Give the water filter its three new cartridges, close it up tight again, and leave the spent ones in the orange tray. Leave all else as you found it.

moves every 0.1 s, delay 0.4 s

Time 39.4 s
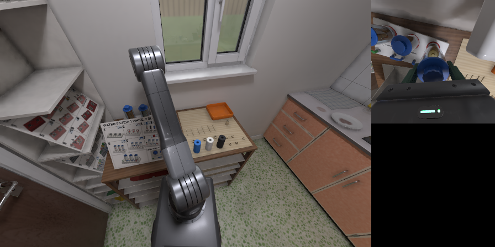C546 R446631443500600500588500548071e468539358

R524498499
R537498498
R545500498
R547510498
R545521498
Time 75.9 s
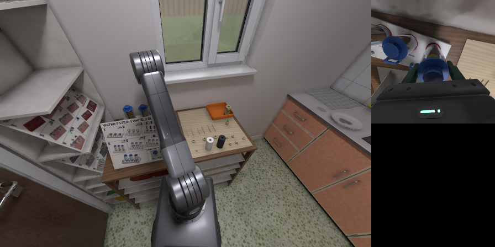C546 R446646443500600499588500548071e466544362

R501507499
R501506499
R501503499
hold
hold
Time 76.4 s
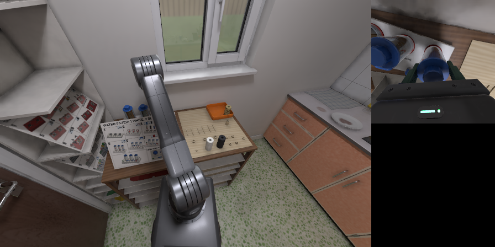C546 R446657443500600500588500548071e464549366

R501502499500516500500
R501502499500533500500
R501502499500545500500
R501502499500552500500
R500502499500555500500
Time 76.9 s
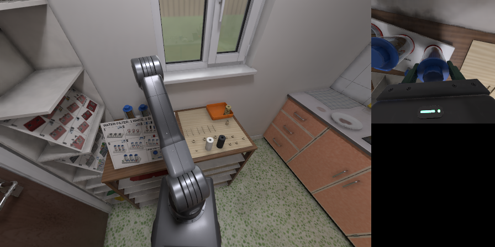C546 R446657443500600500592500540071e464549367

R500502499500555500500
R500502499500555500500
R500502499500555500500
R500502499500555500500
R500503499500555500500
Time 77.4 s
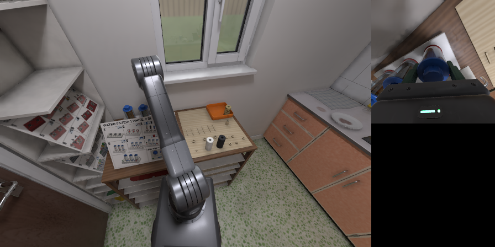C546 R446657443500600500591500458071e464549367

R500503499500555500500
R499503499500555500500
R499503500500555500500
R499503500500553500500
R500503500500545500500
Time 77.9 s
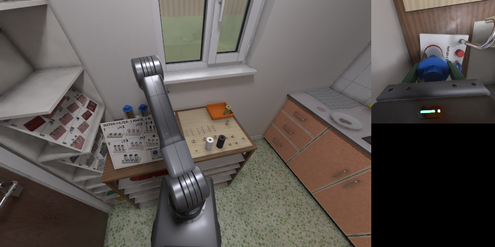C546 R446657443500600500501500400071e464549367

R500502500500534500500
R500502500500519500500
hold
hold
R500503500500500500514
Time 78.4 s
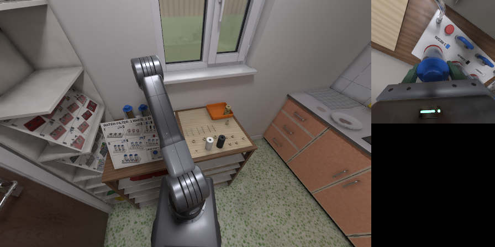C546 R446658443500600500424500435071e464549367

R500503500500500500510
hold
R500502500
R500498499500498500500
R501498498500485500500
R501499499500469500500
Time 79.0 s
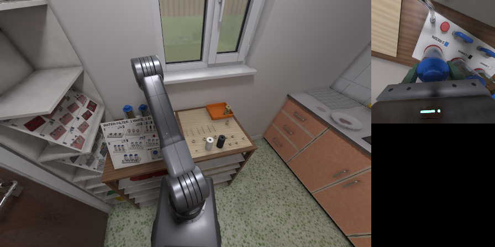C546 R446658443500600500420500439085e464550367

R501499499500457500500
R501499499500450500500
R501499499500447500500
R501499499500447500500
R501499499500447500500
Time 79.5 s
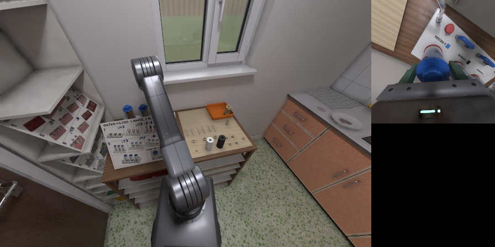C546 R446659443500600500444500417081e464550367

R501499499500447500500
R501499499500447500500
R501499499500447500500
R501499499500447500500
R501499499500447500500
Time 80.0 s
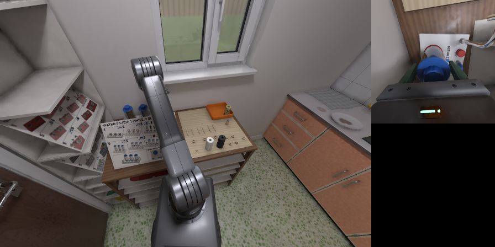C546 R446659443500600500529500404081e464550366

R501499499499447500500
R501499499499447500500
R501499499500447500500
R501499499500447500500
R501499499500447500500
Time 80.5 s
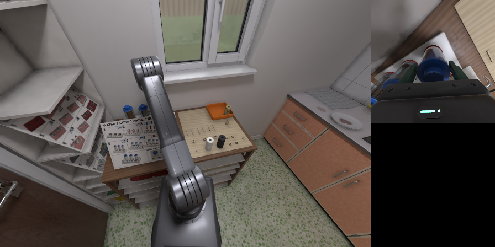C546 R446659443500600500599500484081e464550367

R501499499500447501500
R501499499500447501500
R501499499500447500500
R501499499501447500500
R500499499501448500500
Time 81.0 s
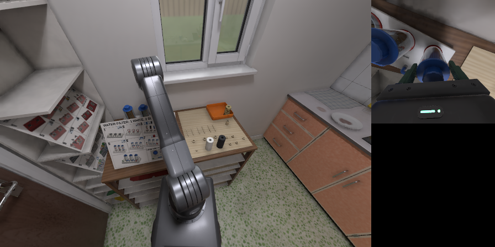C546 R446659443500600500574500568081e464550367

R501499499500457500500
R501499499500468500500
R501499499500482500500
hold
hold
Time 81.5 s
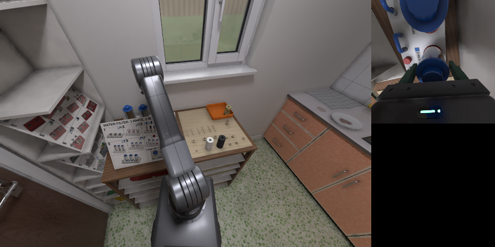C546 R446659443500600500475500597081e464550367

R501499499500501500460
R501499499500500500460
R501499499500500500460
hold
R501499500501500500490
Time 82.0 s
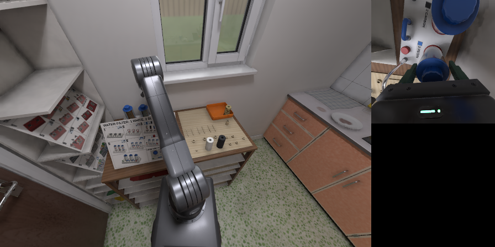C546 R446659443500600500454500589081e464550367

R501499500501500500490
R500499500500503500490
R500499500500516501500
R500499500500531501500
R501499500501543500500
R501499500501550500500
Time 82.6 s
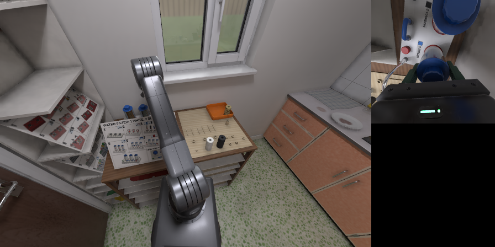C546 R446659443501600500454501589070e464550367

R501499500501553500500
R501499500501553500500
R501499500501553500500
R500499500501554500500
R500499500500554500500
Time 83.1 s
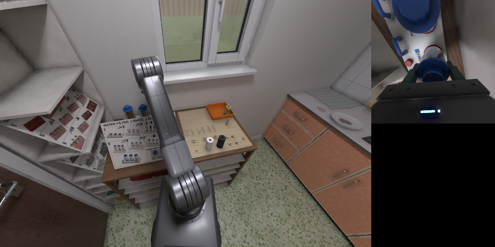C546 R446659443500600499523501597070e464550367

R500499500500553500500
R501499500500553500500
R501499500500553500500
R500499500500553500500
R500499499500553500500
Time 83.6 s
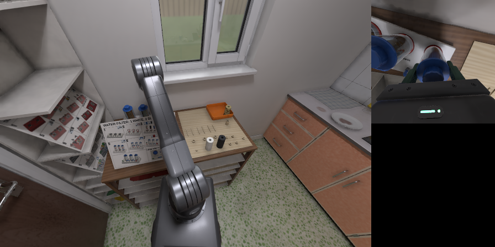C546 R446659443500600500595500532070e464550367

R500499499500553500500
R500499500500553500500
R500499500500553500500
R500499500500553500500
R500500500500553500500
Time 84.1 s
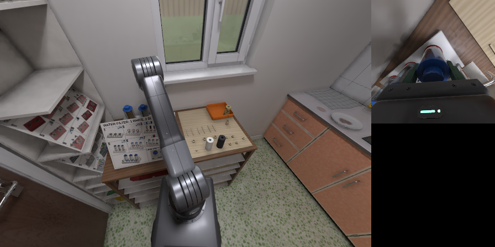C546 R446659443499600500578500437070e464550367

R500500500500554500500
R500500500500554500500
R500500500500551500500
R500499500500543500500
R500499500500532500514
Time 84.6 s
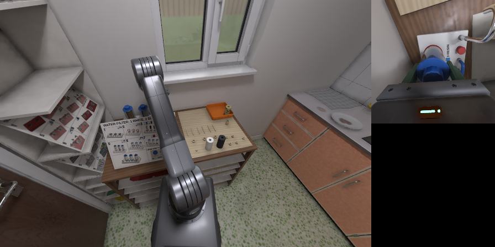C546 R446659443500600500488500401070e464550367

R500499500500518500511
hold
hold
hold
R501499498
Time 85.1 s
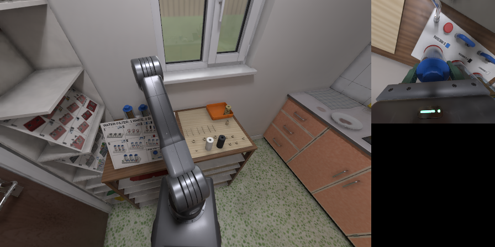C546 R446659443500600500422500438070e464550367

hold
hold
hold
R501499499500484500500
R501499499500467500500
R501499499500457500500
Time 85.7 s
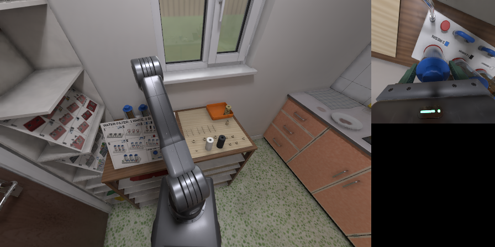C546 R446659443500600500420500440081e464550367

R501499499500451500500
R501499499500447500500
R501499499500447500500
R501499499500447500500
R501499499500447500500
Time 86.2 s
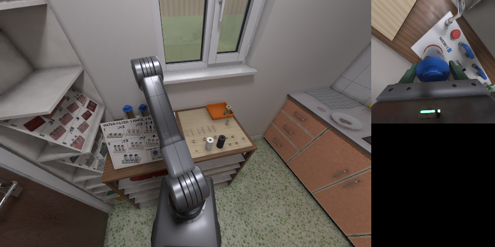C546 R446659443500600500469500405081e464550367

R501499499500447500500
R501499499500447500500
R501499499500447500500
R501499499499447500500
R501499499499447500500
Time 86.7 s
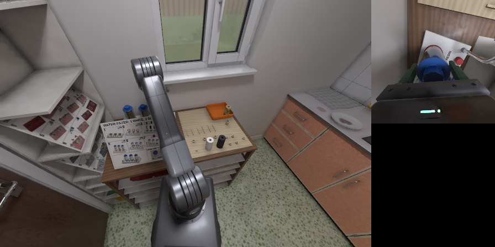C546 R446659443500600500564500423081e464550367

R501499499500447500500
R501499499500447500500
R501499499500446500500
R501499499500446500500
R501499499500447500500
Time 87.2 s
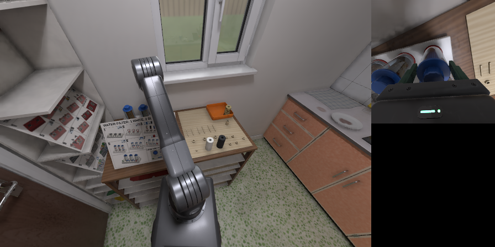C546 R446659443500600500600500504081e464550367

R501499499500447500500
R501499499500447500500
R501499499500447500500
R501499499500449500500
R501499499500457501500
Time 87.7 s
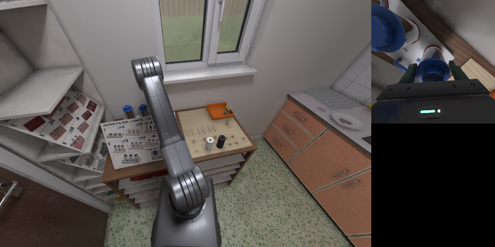C546 R446659443500600500550500587081e464550367

R501499499500468501500
R501499499500483500500
hold
R500499499501499500500
R501499499501500500460
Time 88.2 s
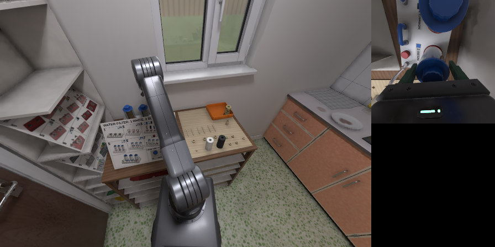C546 R446659443500600499458500591081e464550367

R501499499500500500460
R501499499500500500460
hold
R500499500500500500460
R500499500500500500490
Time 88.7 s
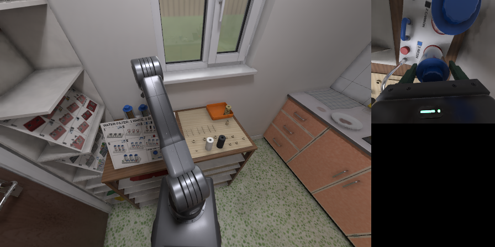C546 R446659443500600500454500589081e464550367

R500499500500503500490
R501499500500516500490
R501499500500531500500
R501499500500543500500
R500499500500550500500
R500499500501553500500
